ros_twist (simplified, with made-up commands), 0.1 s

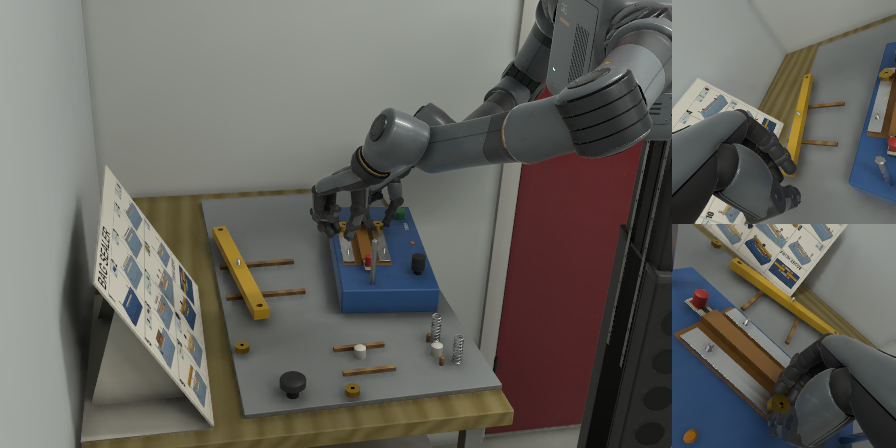R 430 -128 90, -2 0 -100, 98 18 -2, 16, tips 16 31 123, 25 64 124, 6 63 124, -14 42 56. L 520 150 207, -1 0 -100, -82 57 1, 12, tips 16 -33 124, 25 -61 125, 6 -61 124, -13 -40 67. Base. Camera 591 1430 840, -4 -90 -44, -100 3 3

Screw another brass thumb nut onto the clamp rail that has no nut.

right_twist: {linear: {x: 0.003, y: -0.009, z: 0.000}, angular: {x: -0.08, y: 0.04, z: -2.02}}
right_gripper: {position: 0.001}
right_thumb: {thumb_x: 0.000, thumb_y: 0.000, thumb_z: 0.000}
right_index: {index_x: 0.000, index_y: 0.000, index_z: 0.000}
right_middle: {middle_x: 0.000, middle_y: 0.000, middle_z: 0.000}
right_ring: {ring_x: 0.000, ring_y: 0.000, ring_z: 0.000}
left_twist: {linear: {x: 0.000, y: 0.000, z: 0.000}, angular: {x: 0.00, y: 0.00, z: 0.00}}
left_gripper: {position: 0.012}
left_thumb: {thumb_x: 0.000, thumb_y: 0.000, thumb_z: 0.000}
left_index: {index_x: 0.000, index_y: 0.000, index_z: 0.000}
left_middle: {middle_x: 0.000, middle_y: 0.000, middle_z: 0.000}
left_ring: {ring_x: 0.000, ring_y: 0.000, ring_z: 0.000}
cmd_vel: {linear: {x: 0.000, y: 0.000}, angular: {z: 0.00}}
